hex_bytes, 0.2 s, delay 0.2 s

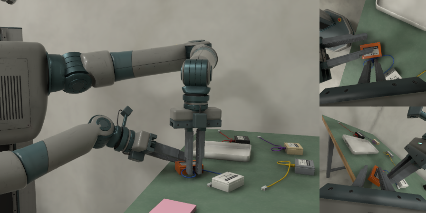R 68 292 934, 88 37 29, 42 -37 -83, 40. L 95 300 864, 0 100 0, 98 0 22, 15. Camera 323, 0 15 99, 100 -1 0

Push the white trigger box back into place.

85881B7C5801800800B1F7BA8326907F9814799DAD
